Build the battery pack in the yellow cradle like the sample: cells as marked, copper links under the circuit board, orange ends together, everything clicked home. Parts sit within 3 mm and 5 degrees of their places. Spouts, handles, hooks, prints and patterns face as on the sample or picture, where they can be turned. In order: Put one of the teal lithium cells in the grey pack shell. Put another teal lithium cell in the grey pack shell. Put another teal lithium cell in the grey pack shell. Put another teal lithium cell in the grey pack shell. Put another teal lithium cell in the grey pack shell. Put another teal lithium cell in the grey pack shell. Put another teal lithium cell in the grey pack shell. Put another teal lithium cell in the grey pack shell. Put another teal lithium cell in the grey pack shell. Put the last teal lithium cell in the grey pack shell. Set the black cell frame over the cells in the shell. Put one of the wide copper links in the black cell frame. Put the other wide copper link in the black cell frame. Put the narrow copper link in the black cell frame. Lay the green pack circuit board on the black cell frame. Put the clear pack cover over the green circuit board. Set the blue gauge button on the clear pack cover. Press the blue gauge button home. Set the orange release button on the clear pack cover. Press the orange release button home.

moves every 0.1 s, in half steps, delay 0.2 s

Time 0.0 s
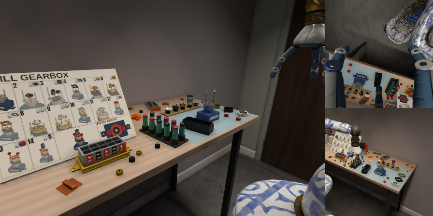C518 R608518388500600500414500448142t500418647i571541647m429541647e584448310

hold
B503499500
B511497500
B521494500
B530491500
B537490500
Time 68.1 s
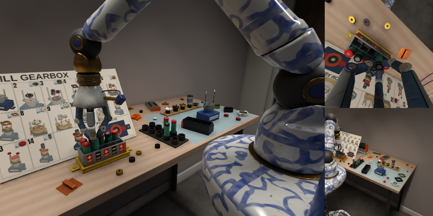C518 R446563363499600499431498428015t500485646i514508646m486508646e514455352

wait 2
Rt500507497i489495495m510495495
Rt500499500i499500500m501500500
R500498500i501500500m499500500
Rt500499500i501501500m499501500
Rt500499499i501501499m498501499
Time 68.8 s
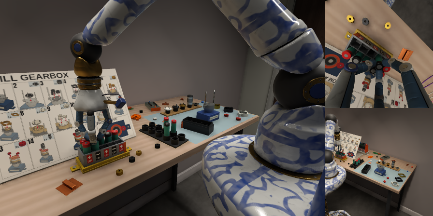C518 R446564363499600499431498428017t500484646i515509646m486509646e514455352

Rt500498499i502501499
Rt500494500i504503500m495502500
R502494499t500494501i504502501
R502484499498500501500
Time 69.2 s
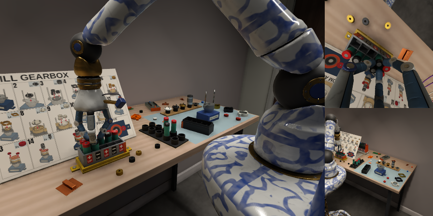C518 R446564363499600499431498428021t500482645i517510646m484510645e514455352

R504468505
R508454510500504500500
R524450523500508500500t500499500
R540450542499512498500
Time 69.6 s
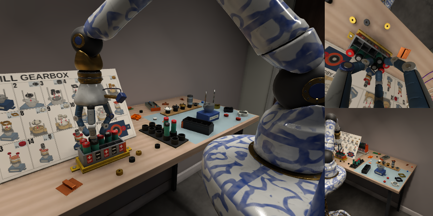C518 R446559364498600498430497428030t500477646i520511647m480512646e516453353

R559458563501518497500
R572468575501522497500
R581478580499526498500
R585484580499528498500
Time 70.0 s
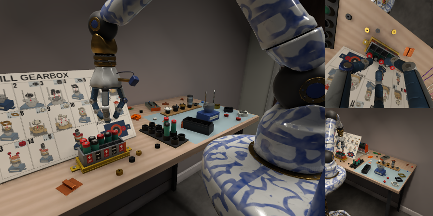C518 R456550374498600498423498437031t500476646i520511647m480512646e524447353

R588490581501530497500
R587496579501530497500
R584502581501528497500
R582506584501528497500e521496511
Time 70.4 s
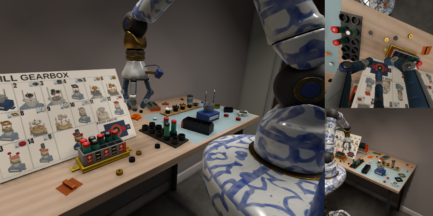C518 R475546391499600499411498455031t500476646i520511647m480512646e536442356

R578512579501524497500
R568518570502520499500
R552530557502516499500
R534538538502510499500
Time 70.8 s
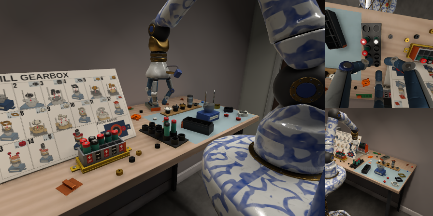C518 R493548408499600499404499473031t500476646i520511647m480512646e541441359

R517536521502506499500
R507526508
R503514501
R499506498500500500500
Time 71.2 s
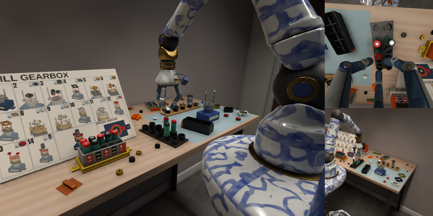C518 R500556416499600500402499480031t500476646i520511647m480512646e541443364

hold
hold
R500500500
R500506500
R500514500
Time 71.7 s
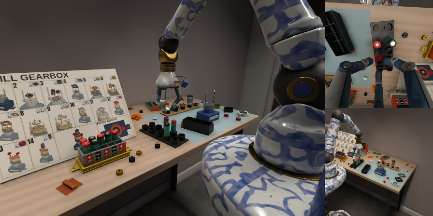C518 R500557416499600500402499480031t500476646i520511647m480512646e540443365

R500524500
R500532500
R498532501
R498528501
